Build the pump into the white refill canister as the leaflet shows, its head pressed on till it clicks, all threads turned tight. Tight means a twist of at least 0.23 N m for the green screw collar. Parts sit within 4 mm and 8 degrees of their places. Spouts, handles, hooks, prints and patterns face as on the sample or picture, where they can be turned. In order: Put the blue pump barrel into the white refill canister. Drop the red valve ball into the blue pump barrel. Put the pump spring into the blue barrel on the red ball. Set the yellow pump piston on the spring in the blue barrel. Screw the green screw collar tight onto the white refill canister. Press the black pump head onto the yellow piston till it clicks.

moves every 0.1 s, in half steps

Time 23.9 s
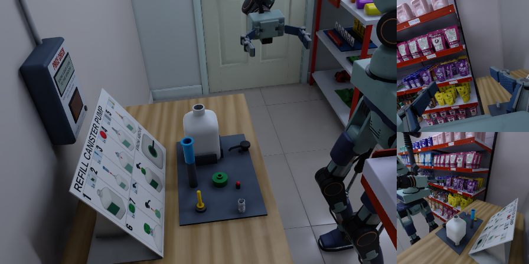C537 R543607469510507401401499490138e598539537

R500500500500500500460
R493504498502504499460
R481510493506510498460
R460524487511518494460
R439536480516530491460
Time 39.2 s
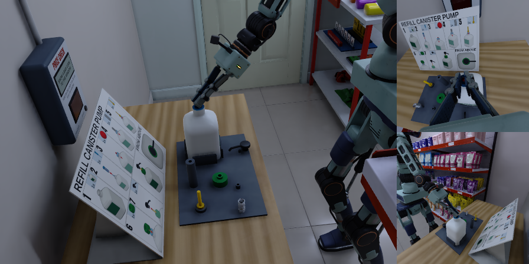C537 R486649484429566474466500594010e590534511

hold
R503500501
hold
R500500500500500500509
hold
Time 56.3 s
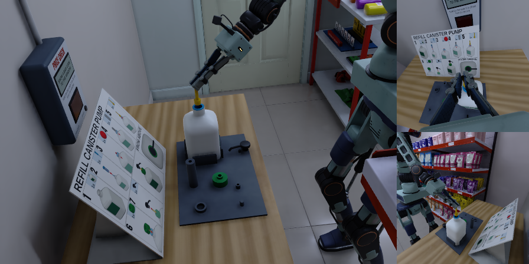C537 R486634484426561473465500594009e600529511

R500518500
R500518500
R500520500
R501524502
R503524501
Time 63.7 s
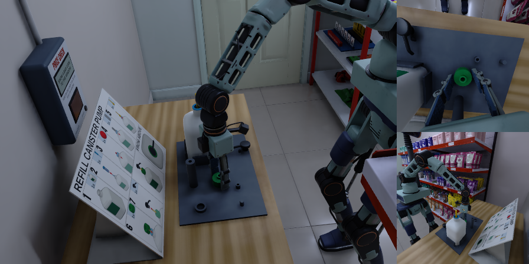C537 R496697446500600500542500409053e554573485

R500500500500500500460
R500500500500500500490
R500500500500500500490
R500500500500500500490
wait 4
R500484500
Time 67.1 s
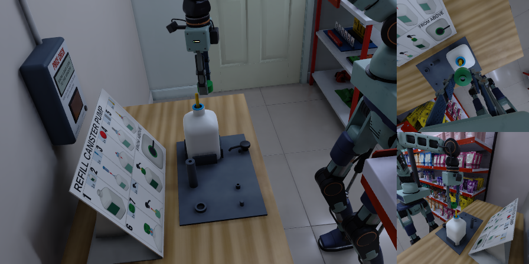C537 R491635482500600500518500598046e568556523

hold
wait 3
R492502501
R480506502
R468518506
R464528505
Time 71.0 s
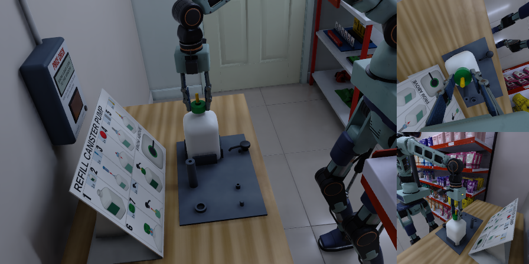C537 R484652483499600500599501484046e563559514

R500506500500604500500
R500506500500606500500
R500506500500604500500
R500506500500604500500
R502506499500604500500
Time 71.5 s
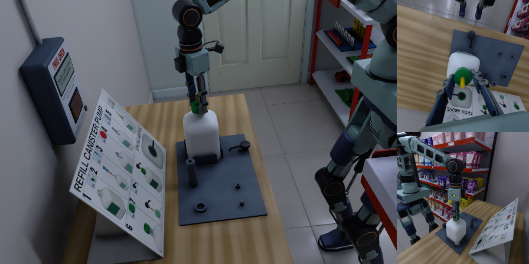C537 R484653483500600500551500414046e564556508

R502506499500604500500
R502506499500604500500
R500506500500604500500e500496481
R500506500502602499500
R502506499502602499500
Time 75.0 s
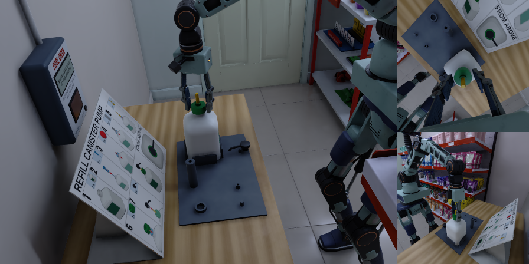C537 R484653483500600500404500526058e567554479

R500500500499400498500
R501500502499396498500
R500500500500398500500
R500500500498400501500
R500500500498398501500
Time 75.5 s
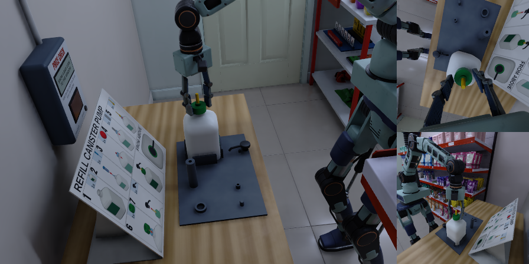C537 R484653483500600500424500435058e567552486

R498500501500398500500
R500500500500398500500
R502500499500398500500
R500500500499400498500
R500500500499398498500
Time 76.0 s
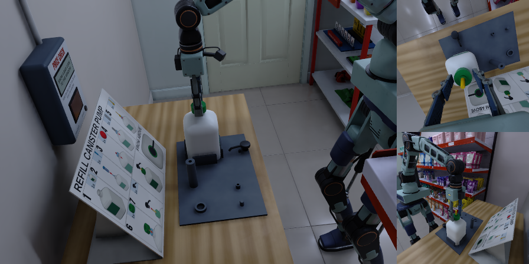C537 R484653483500600500510500400058e566552492

R500502500500396500500
R500500500498400501500
R500500500500398500500
R500500500500398500500
R500500500499396498500
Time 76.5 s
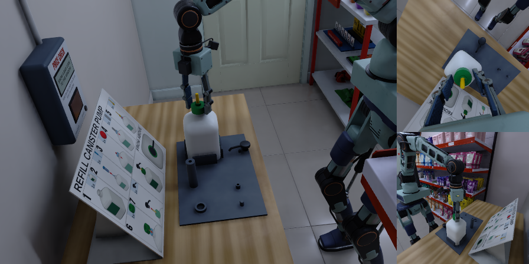C537 R484653483500600500587500451058e566553499

R500500500499396498500
R500502500500396500500
R500500500498398501500
R500500500498400501500
R498500501500396500500
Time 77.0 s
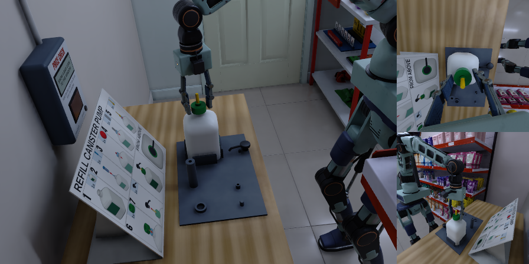C537 R484653483500600500594500535058e565555505

R500500500500398500500
R500500500500398500500
R500500500500400500500
R500500500499404498500
R500500500499440498500
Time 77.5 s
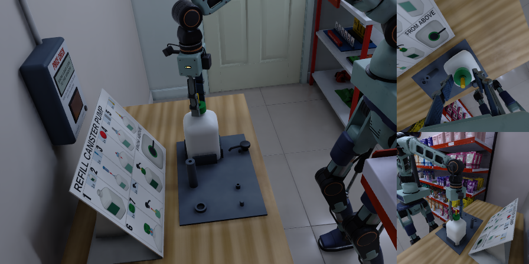C537 R484653483500600500526500597058e564558511

R500502500500480500500
hold
R500500500500500500460
R500500500500500500460
R500500500500500500460
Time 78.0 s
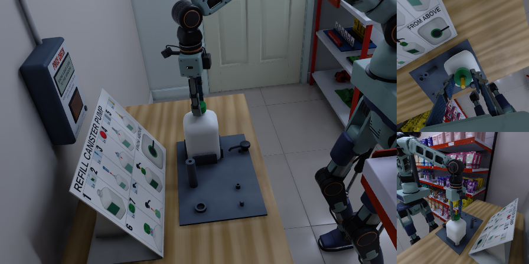C537 R484653483500600500517500599046e563558512

R500498500500500500460
R500498500500500500490
R500498500500500500490
R500498500500500500490
hold
R500500500
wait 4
R500500500500544500500
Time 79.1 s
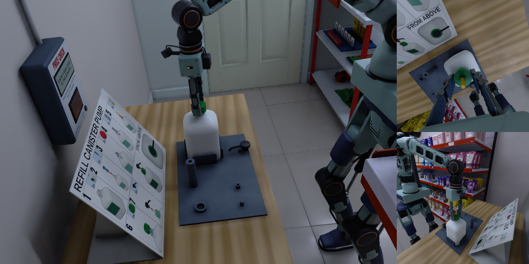C537 R484653483500600500517500599045e563558512

R500500500501586502500
R500500500501602502500
R500502500500602500500
R500502500500604500500
R500502500503604501500
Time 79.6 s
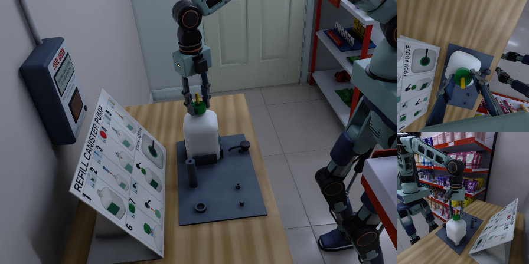C537 R484654483500600500582500557045e564555506

R500502500503604501500
R500502500503602501500
R500502500502602499500
R501502502502602499500
R501502502502602499500
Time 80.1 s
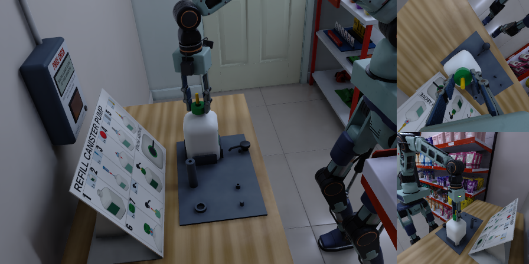C537 R484654483500600499589499455045e565553499

R502502499502600499500
R502502499504602499500
R502502499504604499500
R503502501502600499500
R503502501502602499500
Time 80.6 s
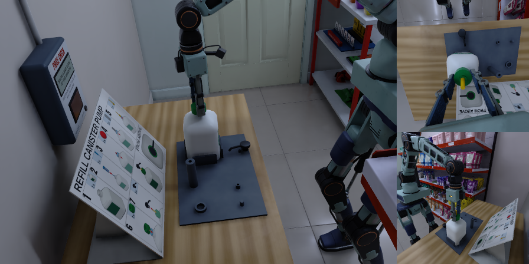C537 R484654483499600499515499401045e567552493

R502502499501604497500
R500502500503602497500
R502502499501600497500
R502502499501604497500
R502502499501604497500
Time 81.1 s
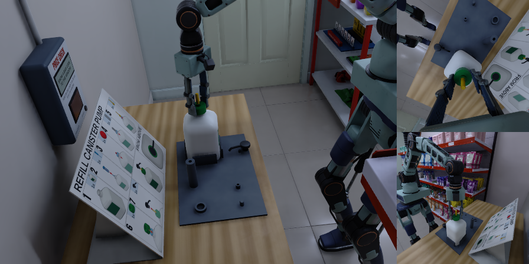C537 R484654483499600499427499432045e567552486

R502502499501596496500
R502502499501572496500
R502502499501546497500
R502502499501536497500
R500502500499532496500
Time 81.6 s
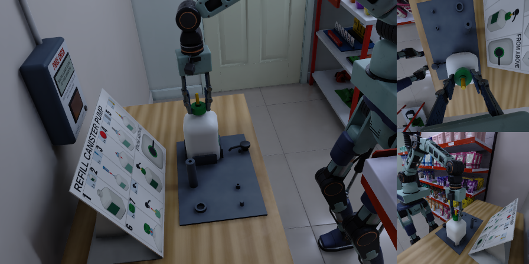C537 R484654483498600500401499487045e568553481

R500502500499532496500
R502502499499532498500
R502502499499532498500
R502502499499532496500
R500502500499532496500
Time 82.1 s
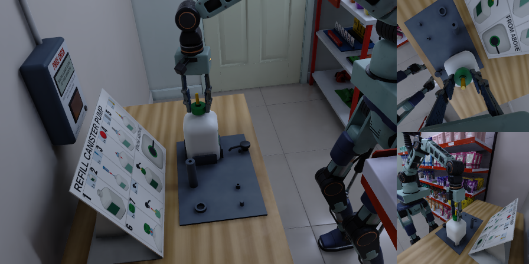C537 R484654483499600500401499515045e568553479

R502502499499532498500
R502502499499532498500
R502502499499532496500
R500502500499532496500
R502502499499532498500
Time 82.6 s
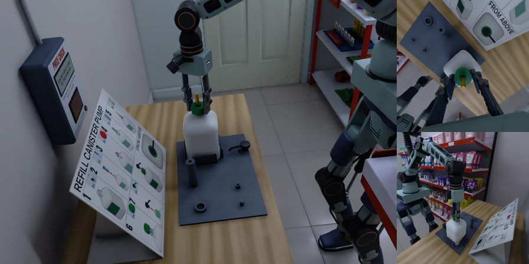C537 R484654483499600500412499547045e568554477

R502502499499532498500
R500502500499532498500
R500502500499532496500
R500502500499532498500
R502502499499534498500
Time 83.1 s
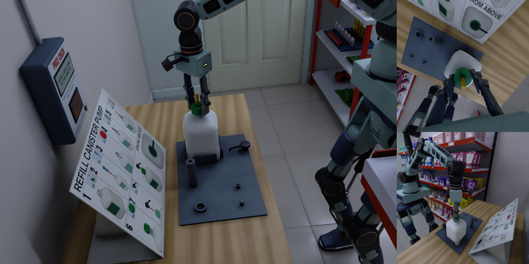C537 R484654483499600501430499571045e568555474

R502502499499534498500
R500502500497532499500
R500502500497532499500
R500502500499532498500
R499502498499532498500
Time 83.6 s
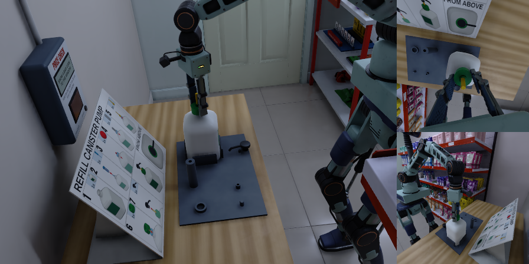C537 R484654483499600501456499590045e568556472

R500502500497532499500
R500502500497532499500
R502502499497532499500
R501502497499530498500
R499502498499520498500
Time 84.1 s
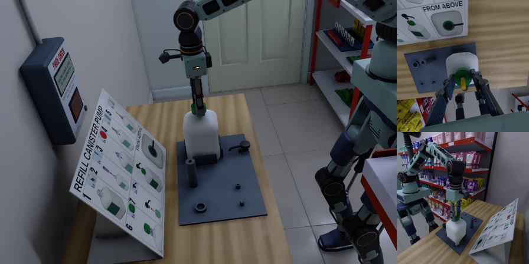C537 R484654483500600501485499599045e568557470

hold
hold
R500502500497500499512
hold
R500500500
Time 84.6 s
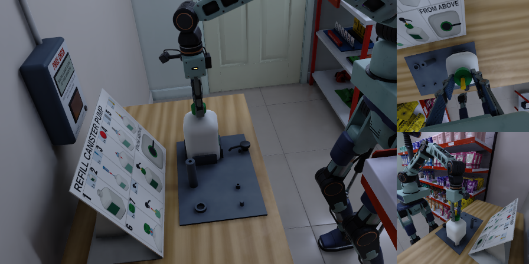C537 R484654483500600500488499599048e567557470

hold
R500498500500492500500
R500500500500460500500
R500500500500426500500
R500500500498412501500
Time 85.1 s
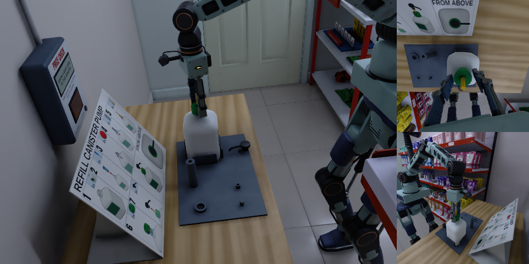C537 R484655483500600500460500592058e567557472

R500498500498408501500
R500500500500406500500
R500500500500408500500
R500500500498408501500
R500500500498408501500
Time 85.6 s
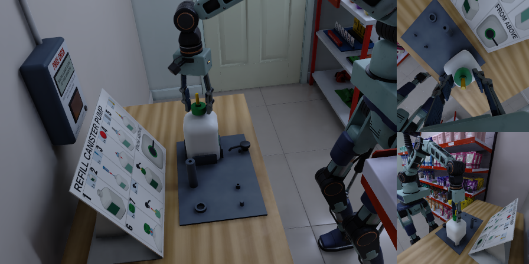C537 R484654483500600500404500528058e567554478

R501500502500408500500
R500500500500408500500
R500500500500408500500
R500500500500414500500
R500500500500446500500
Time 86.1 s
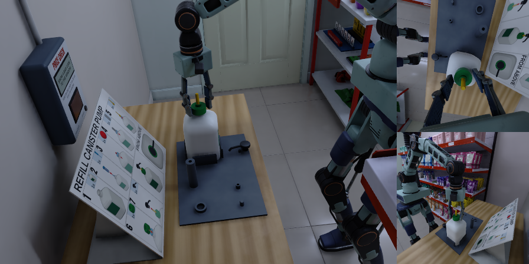C537 R484654483500600500416500445058e567553484

hold
hold
R500500500500502500460
R500500500500500500460
R500500500500500500460
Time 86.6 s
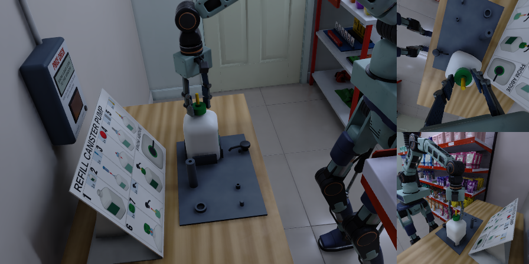C537 R484654483500600500421500439052e567553485

R500500500499500498460
R500500500500500500490
R502500499500500500490
R500500500500500500490
hold
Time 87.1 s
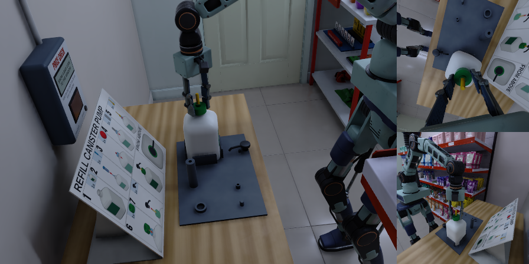C537 R484654483500600500421500439046e567553485

hold
hold
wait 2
R500500500500514500500
R500500500500528500500
R502502499500534500500
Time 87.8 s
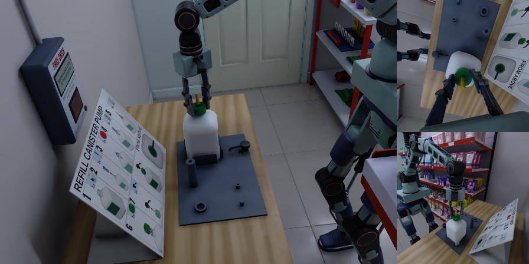C537 R484654483500600500415500447046e567553484

R502502499500534500500
R500500500500494500500
hold
hold
hold
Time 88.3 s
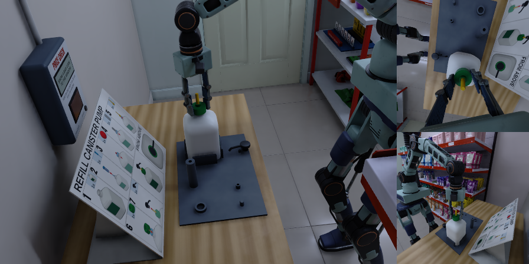C537 R484654483500600500414500450046e567553484

hold
R500500500500508500500
R500500500500516500500
R500500500500520500500
R500500500500518500500
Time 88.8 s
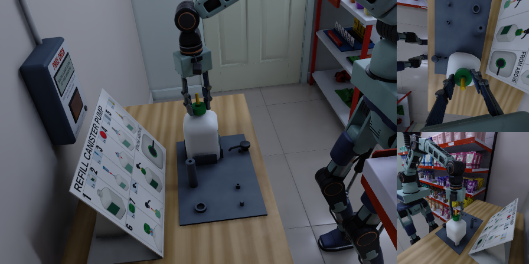C537 R484654483500600500409500458046e567553483

R501500502500514500500
hold
hold
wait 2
R500500500500506500515
hold
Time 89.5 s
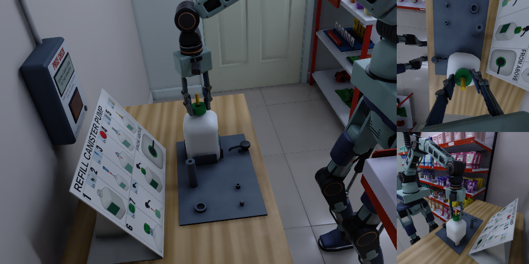C537 R484654483500600500408500461049e567553483

hold
R500500500
hold
hold
R500486500
